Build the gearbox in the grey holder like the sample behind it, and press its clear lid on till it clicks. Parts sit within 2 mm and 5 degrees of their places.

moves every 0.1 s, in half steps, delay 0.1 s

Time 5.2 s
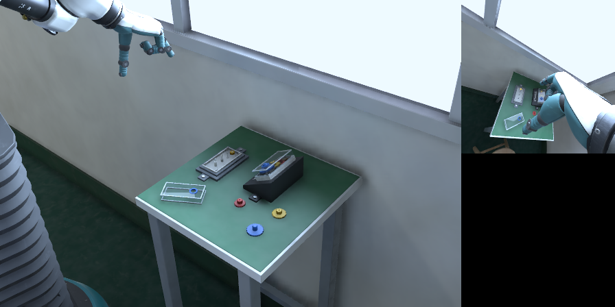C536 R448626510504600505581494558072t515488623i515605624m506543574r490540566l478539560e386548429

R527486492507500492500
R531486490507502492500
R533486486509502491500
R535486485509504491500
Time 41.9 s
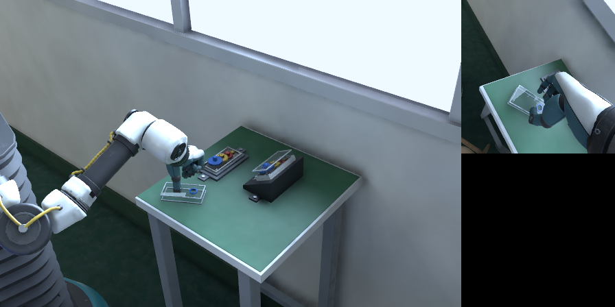C536 R460701498501600500518499598033t518517620i516581623m505549599r490540566l478539559e393670429

Rt497483499m503533508
Rt497493498i502503499m503518500
hold
Rt499505501i501497501m501497500
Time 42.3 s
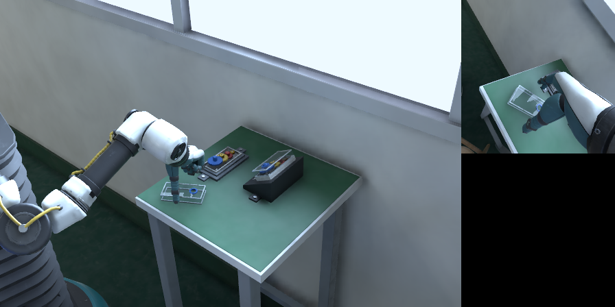C536 R460701498501600500518499598096t516489623i523605625m506601626r490540566l478539559e393670429

R498502501498498501500t500516501i501488501m500488500
R498508501498496501500t500516501m500488500
R499514503t500512500i500491499m500488500
R498520501i500493499m500495500
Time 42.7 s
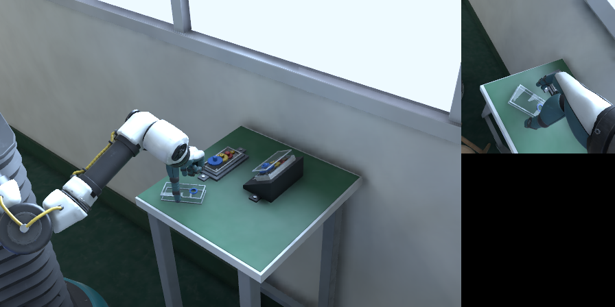C536 R460702498500600500517500599077t515502625i524594626m506594625r490540566l478539559e393670430

R498520501t500503500i500497500m500495500
R498514501t500503500i499500500m500499500
R498506501t500507500i500499500m500497500r500500499l501500499
Rt500501500i500500499m500499500r500500501l501500500
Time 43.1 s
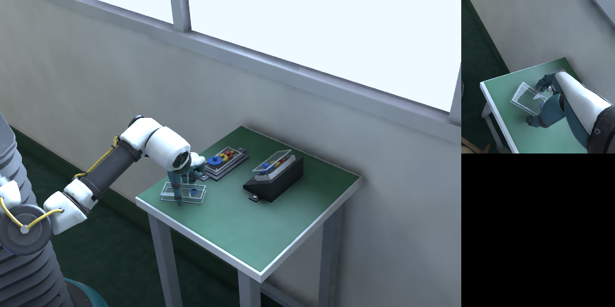C536 R460707498500600500516500599066t515507624i524589626m506588625r490540566l478539559e392672432

Rt500499500i500497500
Rt500497500r500500501
Rt500503500i500495500m500496500
Rt500512500i500488500m500488500
Ri500488500m500488500
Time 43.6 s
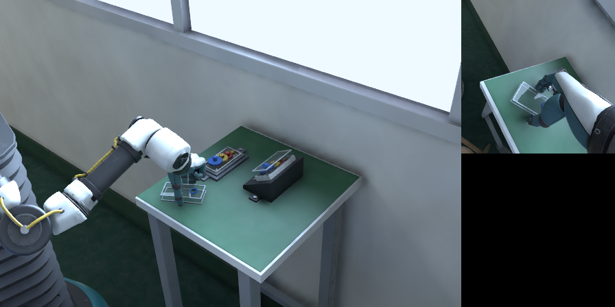C536 R460707498500600500516500599062t515509624i523586625m506586625r490540567l479539559e392673432

Rt500511500i500488500m500488500
Rt500502500i500499500m500499500r500500499
Rt501517497i499495499m500494498r500500497l500500498
Rt503530492i499489497m499489495
